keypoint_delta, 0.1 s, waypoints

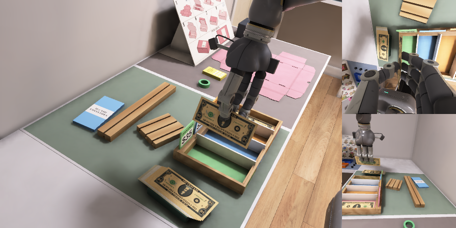R 177 418 579, -19 95 -26, 56 32 76, 0, tips 0 -10 175, 30 11 179, 0 12 178, -30 11 178. Camera 602, 6 60 79, 100 -10 0

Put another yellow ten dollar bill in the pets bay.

R531499537497502507499502505t500502499i500500500m500495498r500500500
